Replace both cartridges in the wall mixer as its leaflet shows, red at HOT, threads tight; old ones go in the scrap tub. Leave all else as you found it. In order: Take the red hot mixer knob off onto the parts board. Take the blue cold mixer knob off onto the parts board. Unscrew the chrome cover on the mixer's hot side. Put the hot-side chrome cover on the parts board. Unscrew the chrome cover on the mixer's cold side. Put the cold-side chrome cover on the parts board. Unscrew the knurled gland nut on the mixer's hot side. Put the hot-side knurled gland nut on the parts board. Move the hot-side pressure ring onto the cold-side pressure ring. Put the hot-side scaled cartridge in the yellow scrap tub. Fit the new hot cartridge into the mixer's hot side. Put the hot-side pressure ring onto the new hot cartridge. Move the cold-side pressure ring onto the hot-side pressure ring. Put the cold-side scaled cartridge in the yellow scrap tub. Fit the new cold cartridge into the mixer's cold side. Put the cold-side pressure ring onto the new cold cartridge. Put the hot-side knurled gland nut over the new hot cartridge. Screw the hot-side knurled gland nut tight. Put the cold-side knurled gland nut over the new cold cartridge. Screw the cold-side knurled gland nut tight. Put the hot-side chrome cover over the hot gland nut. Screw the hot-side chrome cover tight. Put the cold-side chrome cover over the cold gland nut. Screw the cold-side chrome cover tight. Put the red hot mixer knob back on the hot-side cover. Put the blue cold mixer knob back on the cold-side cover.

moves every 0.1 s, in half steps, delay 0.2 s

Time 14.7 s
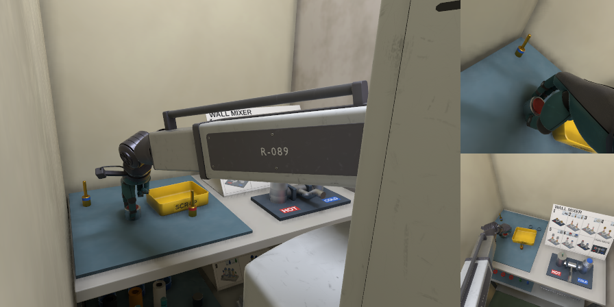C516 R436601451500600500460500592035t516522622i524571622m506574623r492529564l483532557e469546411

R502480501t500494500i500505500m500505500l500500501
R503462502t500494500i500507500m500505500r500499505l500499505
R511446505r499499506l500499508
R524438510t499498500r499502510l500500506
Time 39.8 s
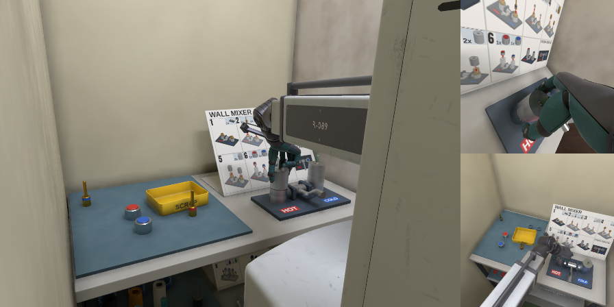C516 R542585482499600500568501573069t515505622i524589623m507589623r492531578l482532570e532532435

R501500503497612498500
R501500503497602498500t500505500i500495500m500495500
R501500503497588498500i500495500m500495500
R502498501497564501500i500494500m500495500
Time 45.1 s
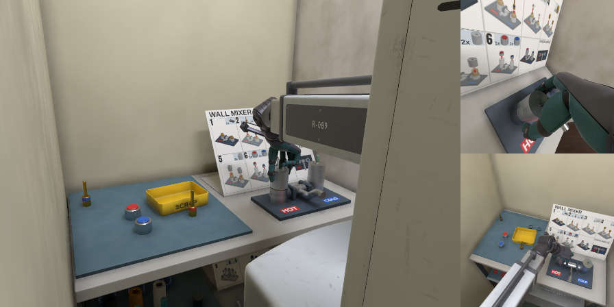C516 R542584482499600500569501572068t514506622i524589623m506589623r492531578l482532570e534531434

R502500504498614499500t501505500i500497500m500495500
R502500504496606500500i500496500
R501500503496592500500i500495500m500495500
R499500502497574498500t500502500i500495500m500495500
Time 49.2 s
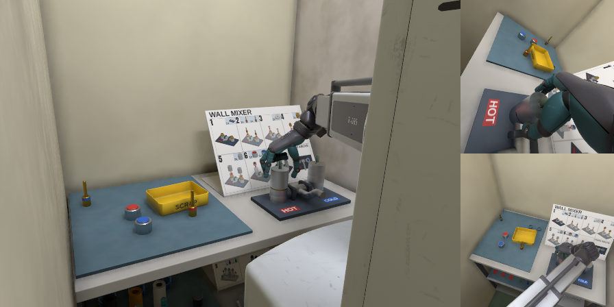C516 R542584481500600500400500505070t515506622i524591623m506590623r491530574l482531565e568532458

R499500502500566500500l500501502
R499500502500588500500r500501502l500501504
R497502501500604500500
R497500501500610500500l500500502
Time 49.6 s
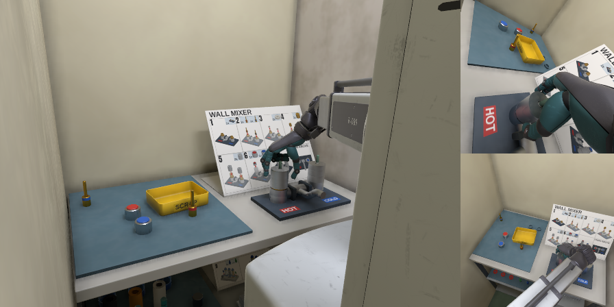C516 R542584481500600499409500541069t515506622i524589623m506589623r491531577l482532568e566531447

R497500501503612499500l500500501
R496498502503610499500l500500501
R496498502503608499500
R498498503501608498500
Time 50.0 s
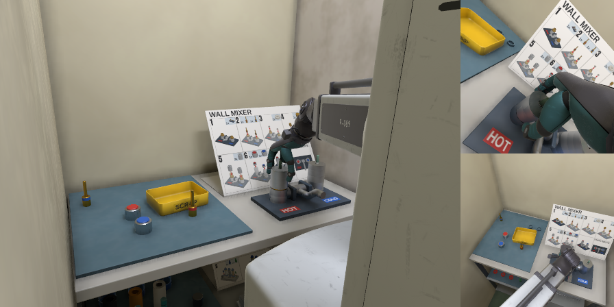C516 R542584481500600499466501594068t515506622i524589623m506589623r492531578l482532570e554531431

R500500504501612498500
R499500506502612497500
R499500506500612496500
R501498506499614497500
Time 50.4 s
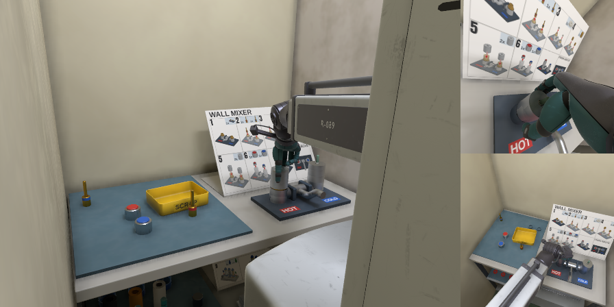C516 R542584482498600500543501590068t515506622i524589623m506589623r492531578l482532570e537531432

R502498504498614499500t500501500i500496500m500499500
R502500504497614498500t500505500i500492500m500495500
R501500503497612498500i500492500
R501500503497602498500i500492500m500495500
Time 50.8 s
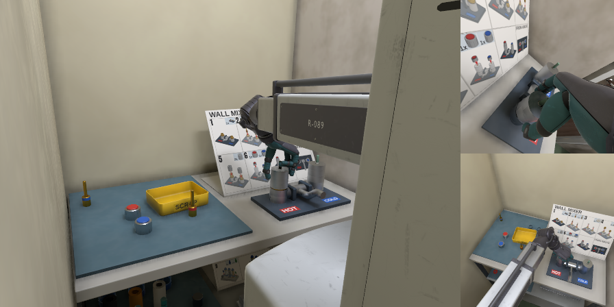C516 R542584482498600501595501530067t515506622i524587623m506589623r492531578l482532570e523531449

R502500501497586498500t500502500i500493500m500495500
R502500501496564500500t500502500i500493500m500495500
R499500502497540501500t500502500i500499500m500495500
R499500502497518501500t500504500i499501500m500495500
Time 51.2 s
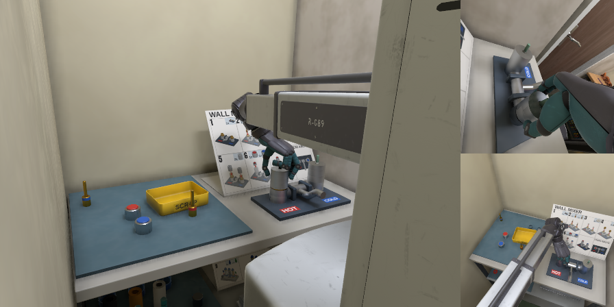C516 R542584482500600501593500463055t515511622i524579623m506582623r492531578l482532570e522532466

R499500502498502499500t500504500i499501500m500495500
R499500502500490500500t500505500m501500500
R497500501500478500500t500504499i500497500m500498499
R499500502500456500500t500509499i500494500m500494499r500499496l501499498
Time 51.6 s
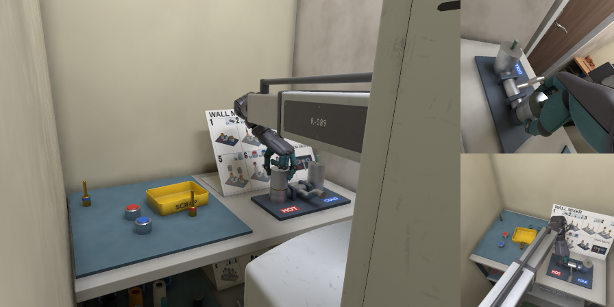C516 R542584482500600500588500452051t515513622i524579623m506579623r492531578l482532570e522532468

R499500502500436500500t500514497i499490500m500490498l501499496
R498500499500414500500r500499496l502499496
R498500499500398500500t500515497m500490498r500499496l502500496
R498500499502390501500r500499496l502500496
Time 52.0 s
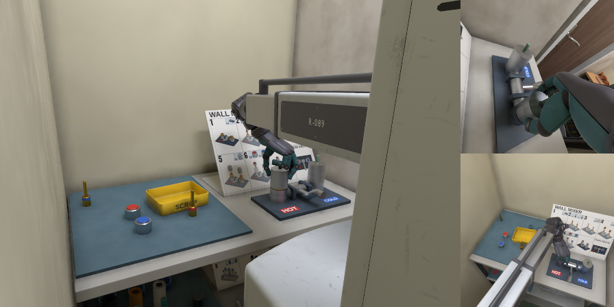C516 R542584482500600500599500487048t515515622i524578623m506579623r492531575l482531567e521532456

R497500498502388501500r500499496l501499496
R497500498503386499500r500499496l501499496
R498500499503386499500r500499496l500499496
R499498497502388501500
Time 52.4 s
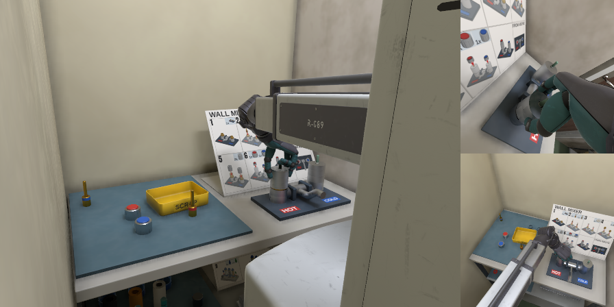C516 R542584482500600499579501562048t515516622i524578623m506579623r492529572l484531562e531531437

R499498497502392501500r500499496l500500498
R501500498502394501500
R502498497502394501500r500500496l500501498
R502498497501392503500
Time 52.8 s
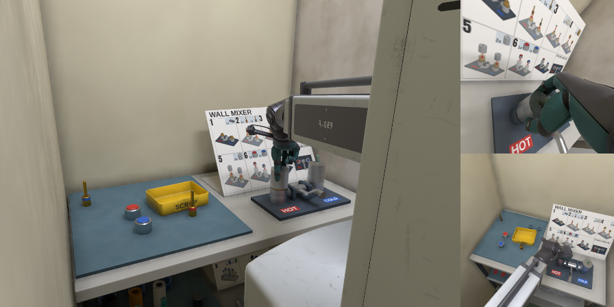C516 R541584482501600499520501598048t515516622i524578623m506579623r492528568l483530559e543531430

R503500499501388503500
R503498499499386502500t501513498i500490499r500500497
R503498499499386502500
R502498501499396502500
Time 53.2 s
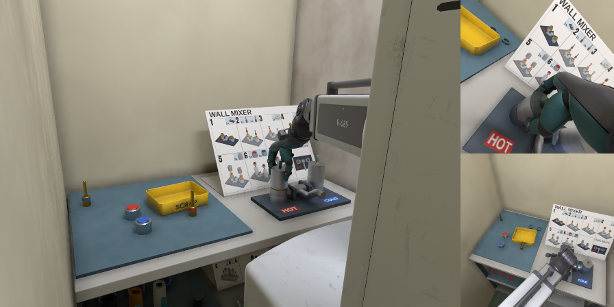C516 R541584481501600500445501583048t514516622i523579623m506579623r492528565l483531557e559531436

R504498500499410502500t502514498i499492499
R503498499499432502500t501507499i499497500m500496499r500500499
R502498501499454502500t499500500i500501500m500501500r500500501
R502498501497476501500t499500500
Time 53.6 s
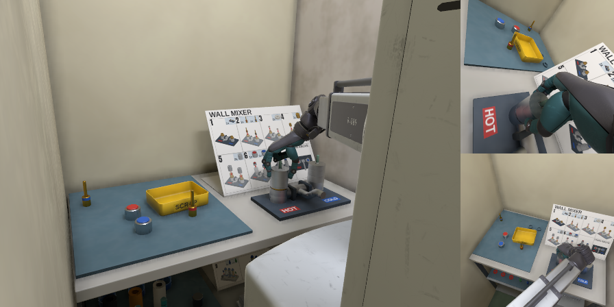C516 R542584481501600501403501524048t514515622i524577623m506579623r492528564l483531556e567531453

R502500501497494501500t499499500i500501500m500501500
R502500501500510500500m500501500r500500499
R500500500500520500500t500498500i500501500m500502500r500500499
R499500502500538500500t500495500i500506500m500505500r500500501l500500501
